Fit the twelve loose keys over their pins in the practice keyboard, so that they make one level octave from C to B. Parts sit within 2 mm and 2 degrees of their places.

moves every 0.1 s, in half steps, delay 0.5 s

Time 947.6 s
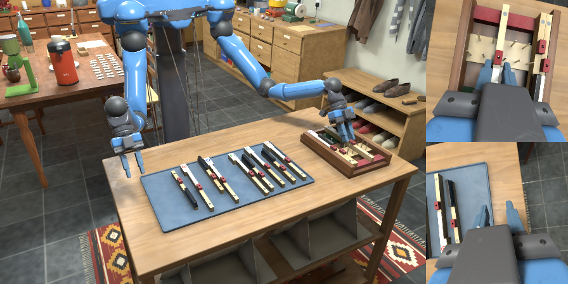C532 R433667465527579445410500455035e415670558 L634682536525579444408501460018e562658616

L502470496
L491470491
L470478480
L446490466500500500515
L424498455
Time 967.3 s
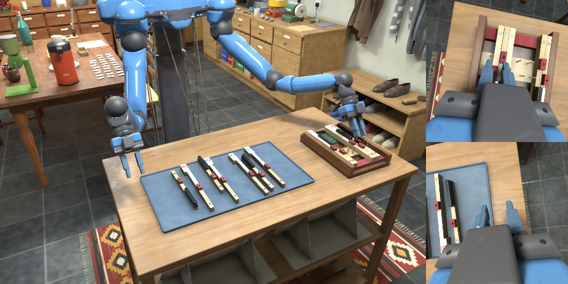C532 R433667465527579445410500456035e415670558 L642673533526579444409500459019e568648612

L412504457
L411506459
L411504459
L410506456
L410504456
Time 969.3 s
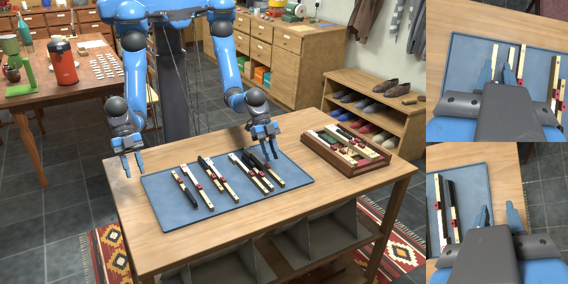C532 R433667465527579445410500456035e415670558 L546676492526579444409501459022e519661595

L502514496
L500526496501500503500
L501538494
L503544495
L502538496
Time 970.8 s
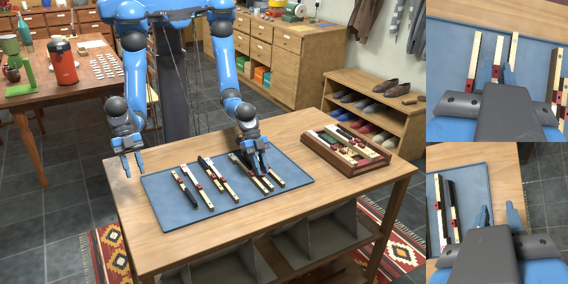C532 R433667465527579445410500456035e415670558 L541687490525579444409500459022e517663597

L502472496
L500458496
L504448497
L525442504
L550444512
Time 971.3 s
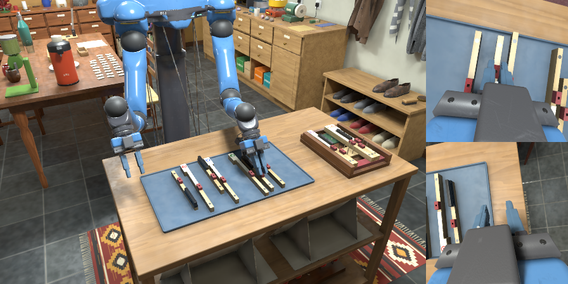C532 R433667465527579445410500456035e415670558 L541687490525579445409500458012e517663596

L575456520500502500500
L592470527
L600488529
L600500529
L597504530
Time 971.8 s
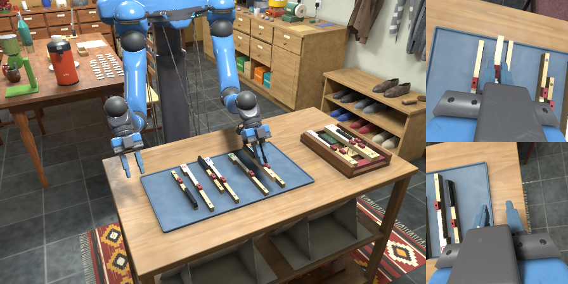C532 R433667465528579445410500456035e415670558 L544672491525579444409500458012e520659594

L597504530
L600504529
L600504529
L600502529
L599502530
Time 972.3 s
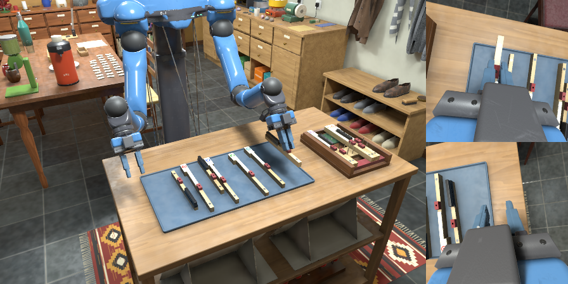C532 R433667465527579445410500455035e415670558 L569666500525579444409499459012e534659597

L599502530
L600504529
L600502529
L599504530
L600506529
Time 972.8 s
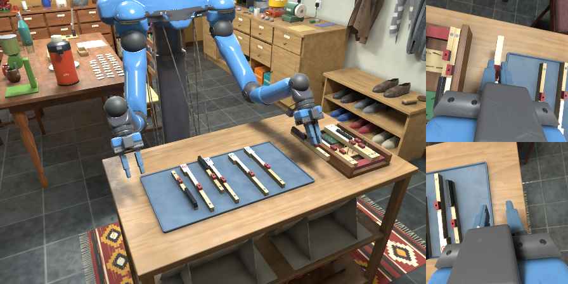C532 R433667465527579445410500455035e415670558 L597666509525579444409499459012e547656601

L600508529
L602512530
L599516526
L582514520
L558510509
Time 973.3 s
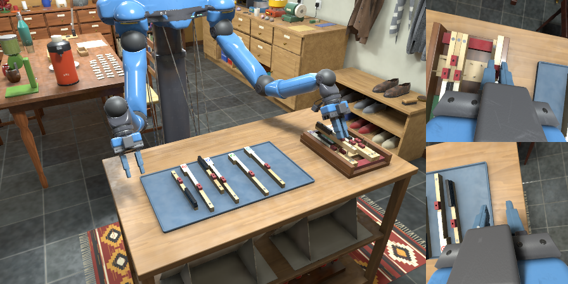C532 R433667465527579445410500455035e415670558 L624667518525579444409499459012e562647604

L531506500
hold
L505504494500502500500
hold
hold
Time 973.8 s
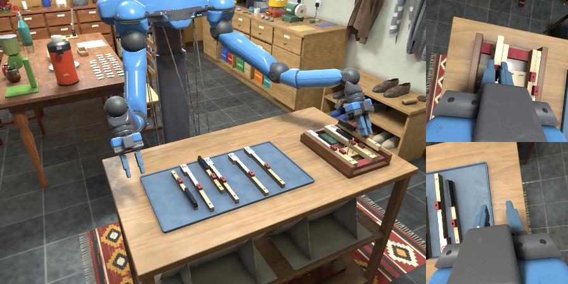C532 R433667465527579445410500455035e415670558 L648669526524579444409499459012e574632607

L506506492
L506510492
L508512493
L507512495
L508510493
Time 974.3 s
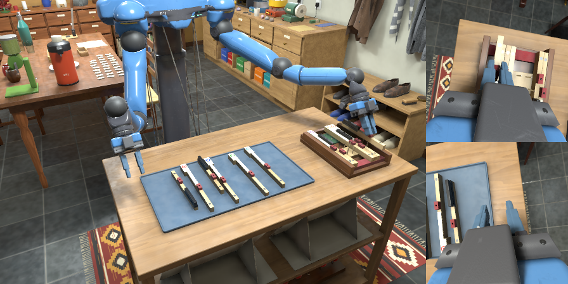C532 R433667465527579445410500456035e415670558 L650669527524579444408500460012e575631607

L508512493
L508514493
L508516493
L508516493
L508514493
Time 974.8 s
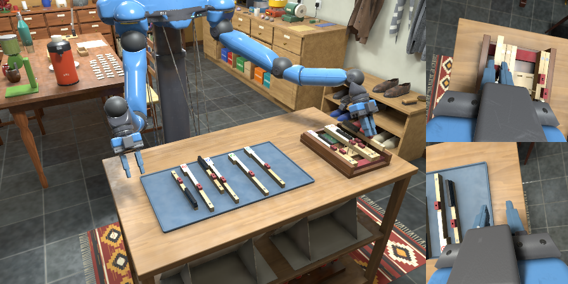C532 R433667465527579445410500456035e415670558 L650671527524579444408499460012e575631607

L508516493
L506518492
L506516492
L506516492
L506516492500498500500
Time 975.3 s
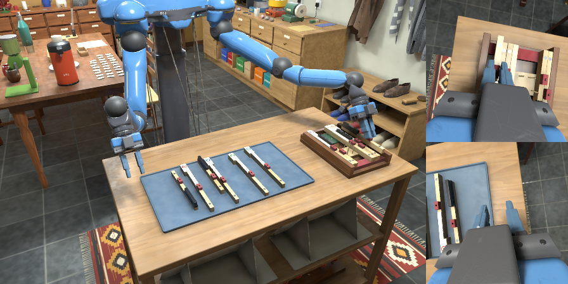C532 R433667465527579445410500456035e415670558 L650674527524579444408499460012e575631607

L506516492
L506516492
L506514492
L508514493
L508512493
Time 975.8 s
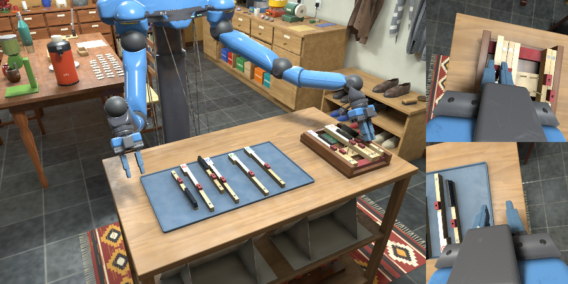C532 R433667465527579445410500456035e415670558 L650677527524579444409499460012e575632607

L509508491
hold
hold
L506506492500500500510
L506506492500500500506
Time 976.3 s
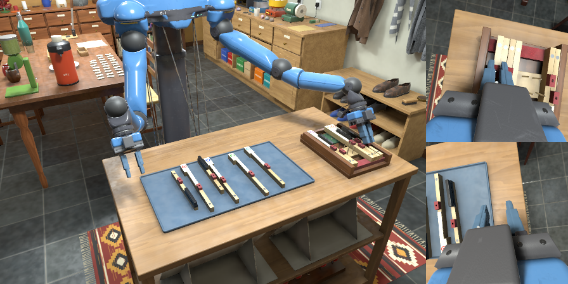C532 R433667465527579445410500455035e415670558 L650680527525579444409500459012e574633607

hold
hold
hold
L508498493
L510488494
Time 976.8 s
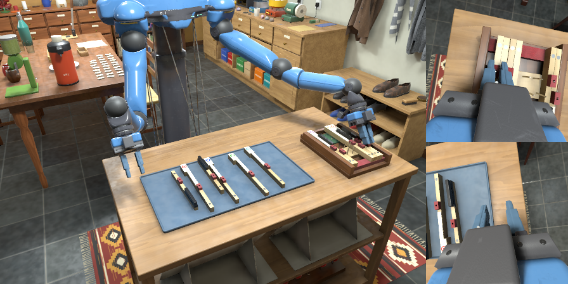C532 R433667465527579445410500456035e415670558 L650680527525579444409500459012e574633607

L508478493
L506470492
L486474488
L462482483500500500516
L435494473
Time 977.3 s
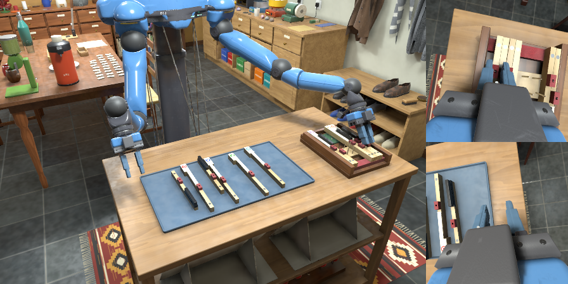C532 R433667465527579445410500456035e415670558 L649679526525579444409500459018e574633607

L414502467
L404506464
L404506464
L404506464
L404506464
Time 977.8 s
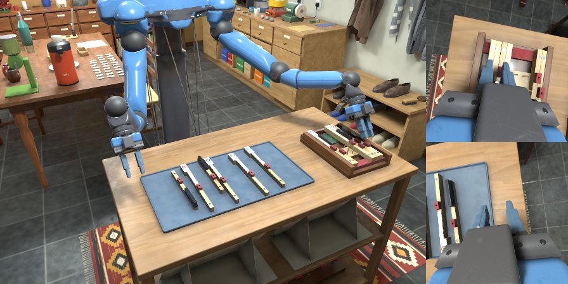C532 R433667465527579445410500456035e415670558 L643671525525579444409500459018e569641607

L404504464
L404504464
L405504462
L404504464
L404506464
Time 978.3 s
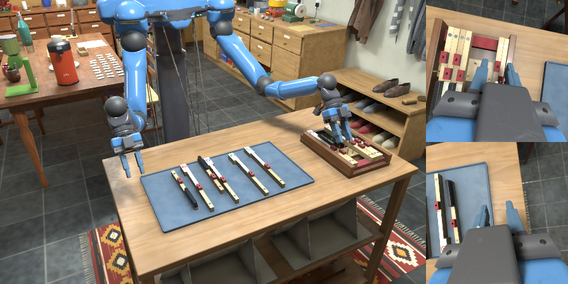C532 R433667465527579445410500456035e415670558 L616671516525579444409500459034e553655604

L404504464
L404504464
L404504464
L404504464
L403504466
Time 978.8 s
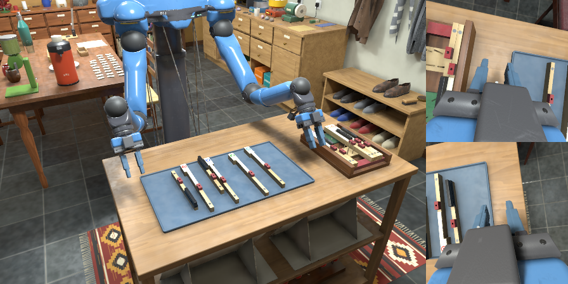C532 R433667465527579445410500456035e415670558 L588671507525579444409500459034e539661601

L403504466
L404504464
L402504463
L402504463
L403504466
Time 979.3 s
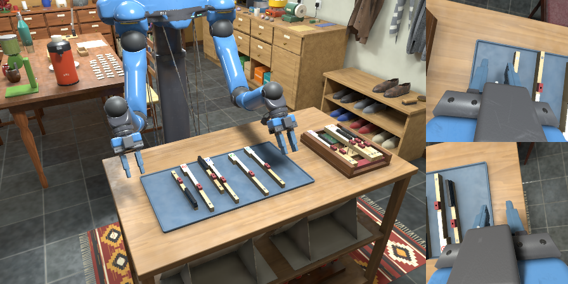C532 R433667465527579445410500456035e415670558 L563671499525579444409500459034e529662598

L403502466
L402502463
L402504463
L403510466
L402514463
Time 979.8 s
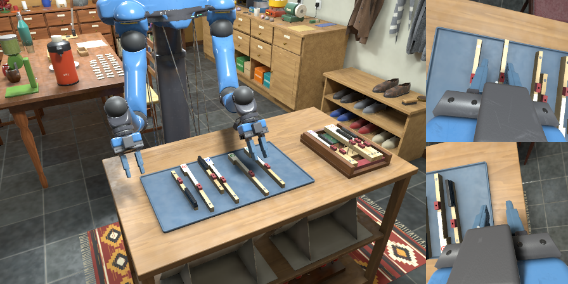C532 R433667465527579445410500456035e415670558 L533671490525579444409500459034e513659592

L402520463
L402526463
L419524470
L442518477
L470512485
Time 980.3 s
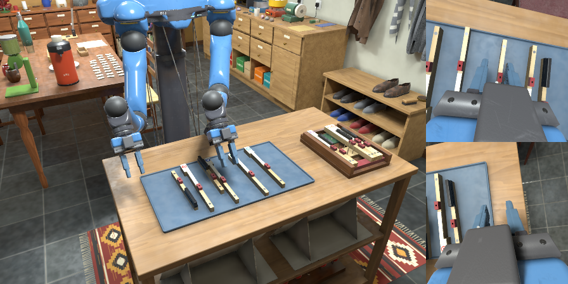C532 R433667465527579445410500456035e415670558 L505672481525579444409500459034e499650586

hold
hold
hold
hold
hold
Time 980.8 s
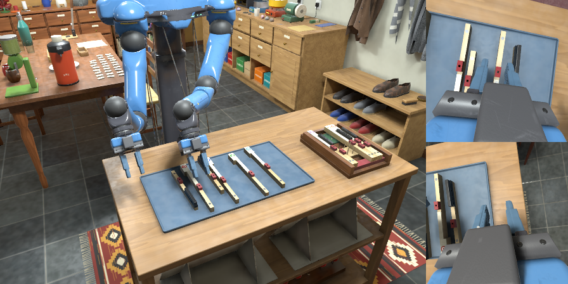C532 R433667465527579445410500456035e415670558 L484677474525579444409500459034e489640582

L499506493
L498506490
hold
hold
L498504495
hold
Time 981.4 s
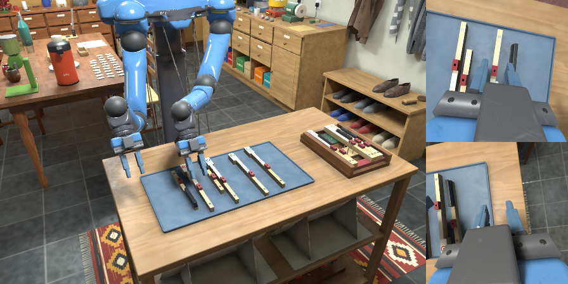C532 R433667465527579445410500456035e415670558 L484677474525579444409500459034e490640582

L499508493
L501518494
L502530492
L502542492
L500544491
L500538491
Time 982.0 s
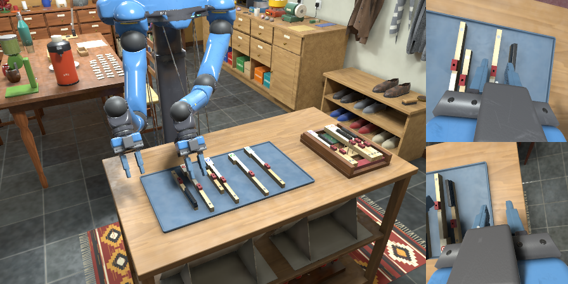C532 R433667465527579445410500456035e415670558 L483677474525579444409500459034e489639581

L500524491
L500512491
hold
hold
L500506491500498500466
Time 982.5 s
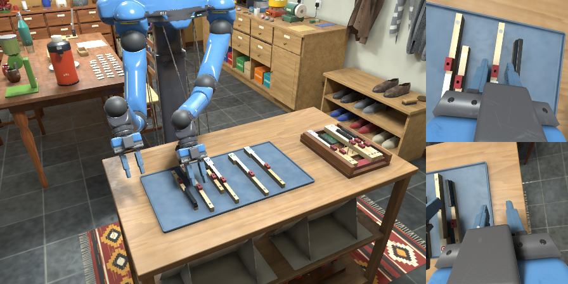C532 R433667465527579445410500456035e415670558 L484686474525579444409500459034e490639582

hold
hold
hold
hold
hold
L497500492
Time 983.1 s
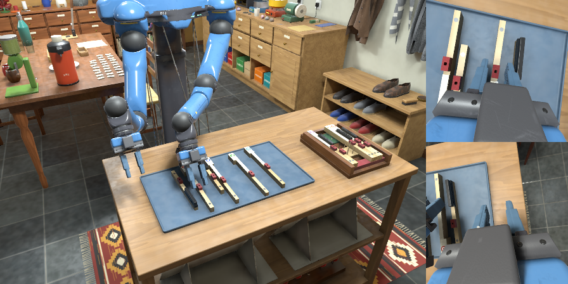C532 R433667465527579445410500456035e415670558 L484687474525579444409500458034e489639581

L499486493
L499468493
L501454494
L510444498
L530442507
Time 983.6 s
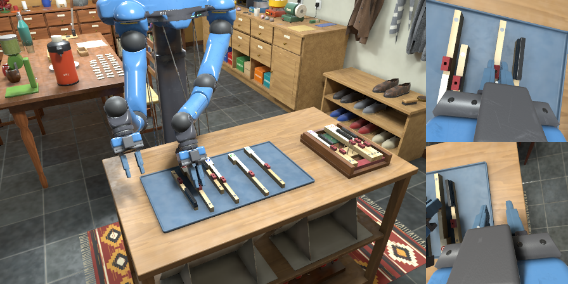C532 R433667465527579445410500456035e415670558 L484687474525579444409500458013e489639581

L556448518
L581462526
L596478531
L603494532
L603502532
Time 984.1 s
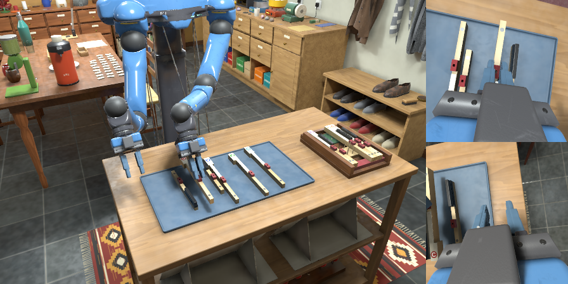C532 R433667465527579445410500456035e415670558 L485674474525579444409499458013e491641582

L600506533
L600504533501500498500
L600504533
L600504533
L600504533
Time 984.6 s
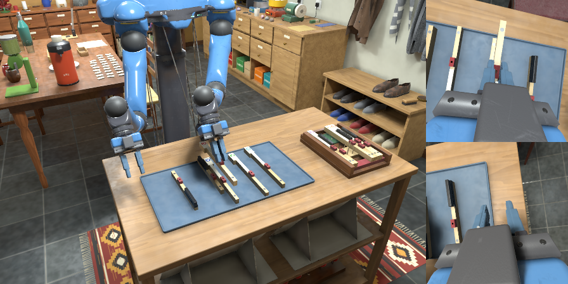C532 R433667465527579445410500455035e415670558 L509666483525579444409499458013e504653588

L600504533
L600504533
L600504533
L600504533
L600504533
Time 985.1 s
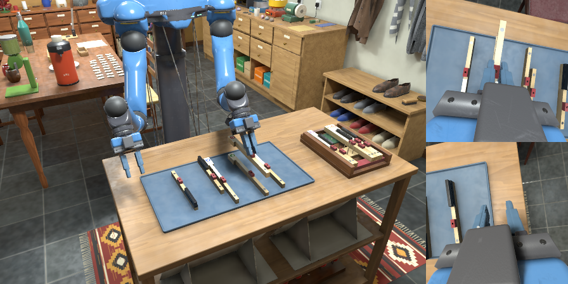C532 R433667465528579445410500455035e415670558 L537666494525579444409500459013e517661594

L600504533
L599504535
L601502536
L600502533
L600504533
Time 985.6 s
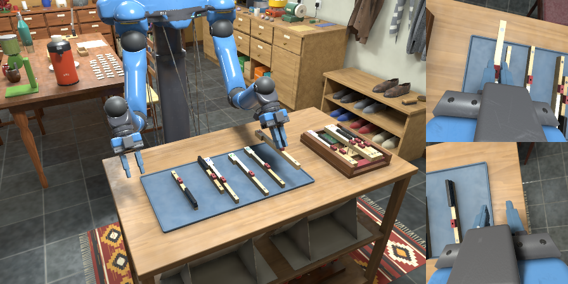C532 R433667465527579445410500455035e415670558 L564666504525579444409500459013e531663600

L602504534
L602502534500502500500
L599502535
L599502535
L600504533
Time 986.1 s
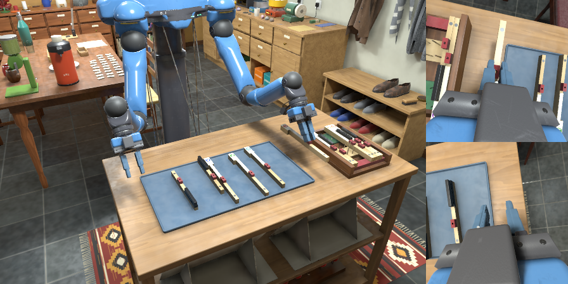C532 R433667465527579445410500455035e415670558 L592667514525579444409500459013e544661605

L602506534
L602510534
L602514534
L592514531
L571512523
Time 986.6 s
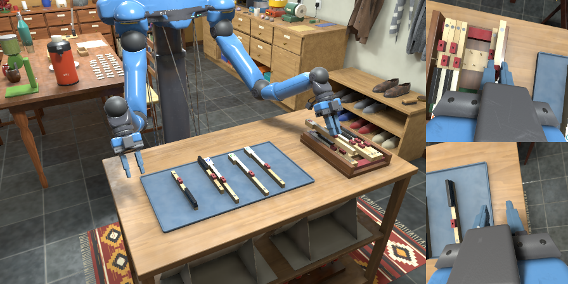C532 R433667465527579445410500455035e415670558 L619667525525579444409500460013e559655609

L546508512
L521506502
L508504497
hold
hold
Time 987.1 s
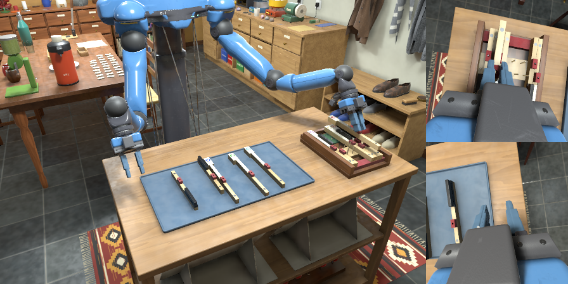C532 R433667465527579445410500455035e415670558 L645669535524579444408500460013e572644613

hold
hold
L505502496
L506502496
hold
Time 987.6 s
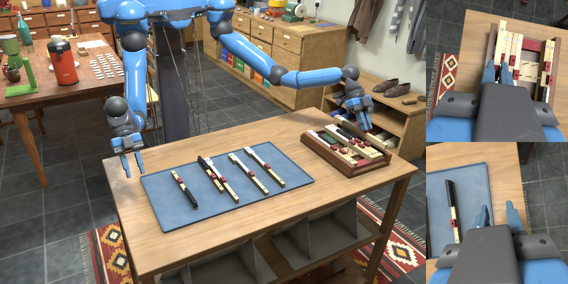C532 R433667465527579445410500456035e415670558 L649670536525579444409500459013e573642613

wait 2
L503508495
L504512493
L504512493
L505510496
L504512497
L504512497
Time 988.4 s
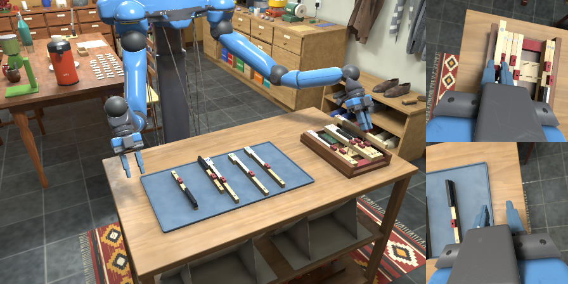C532 R433667465527579445410500456035e415670558 L650670536525579444409500459013e573642613

L505514496
L504516497
L504516497
L504514497
L504514497
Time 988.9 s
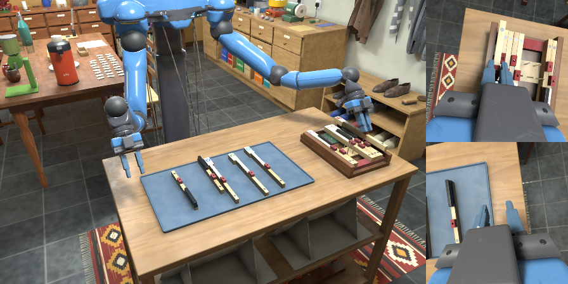C532 R433667465527579445410500456035e415670558 L649672536525579444409500459013e573643613

L505514496
L505516496
L505514496
L505514496
L505514496
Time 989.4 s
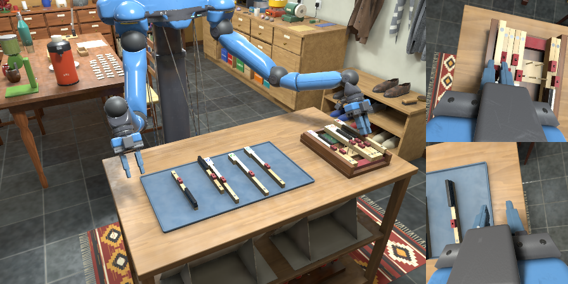C532 R433667465527579445410500456035e415670558 L649675536525579443409500459013e573644614

L505514496
L505512496
L505510496
L505510496
hold
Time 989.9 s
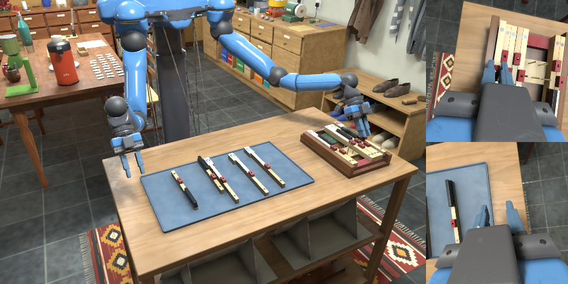C532 R433667465527579445410500455035e415670558 L649678536525579444409500459013e572644614

hold
L505504496500500500510
L505504496500500500506
hold
hold
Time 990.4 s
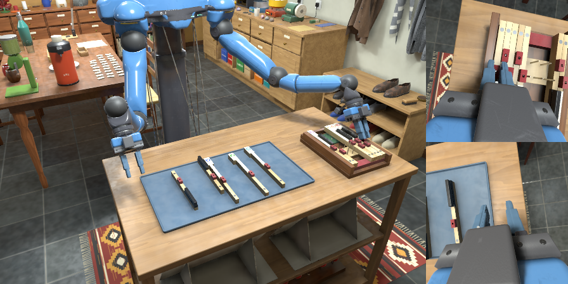C532 R433667465527579445410500456035e415670558 L649680536525579444409500460013e572644614

hold
hold
hold
L505498496
L505488496
L505476496
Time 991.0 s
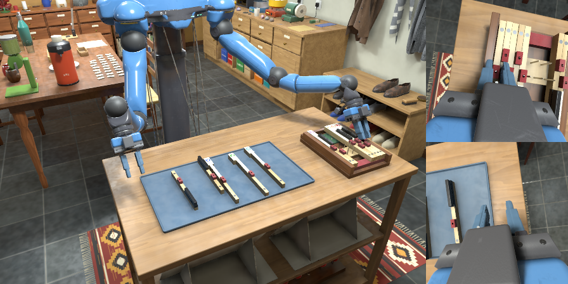C532 R433667465527579445410500456035e415670558 L649680536525579444409500459019e572644614

L502468496
L485472490
L462482483500500500515
L435494473
L415502468
L406504465
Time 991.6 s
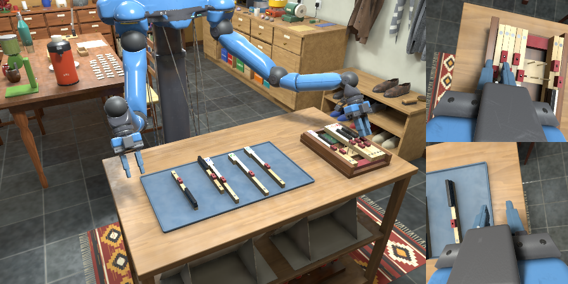C532 R433667465527579445410500456035e415670558 L649674536525579444409500459019e573644613

L404504464
L404504464
L405506465
L405506465502500501500
L404504464
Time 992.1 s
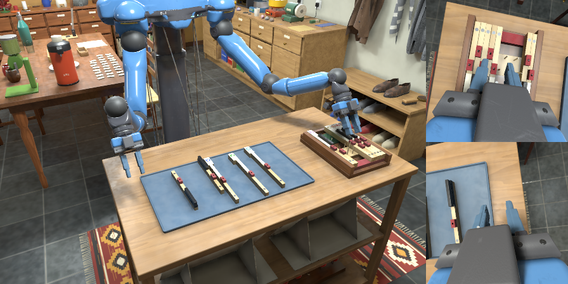C532 R433667465527579445410500456035e415670558 L632671531525579444409500459034e565652612

L404504464
L404504464
L406504465
L406504465
L404504464
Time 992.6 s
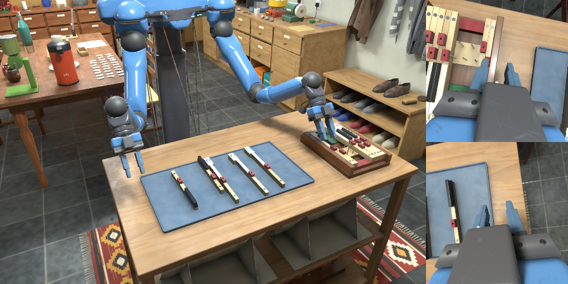C532 R433667465527579445410500456035e415670558 L602671521526579444409501459034e547663609

L403506466
L403504466
L404504464
L404510464
L404518464502500501500
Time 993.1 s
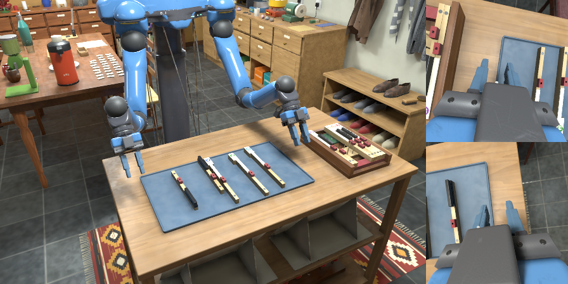C532 R433667465527579445410500456035e415670558 L578671513526579444409501459034e536667606

L404528464
L406532465
L422530473
L445522481
L472514488
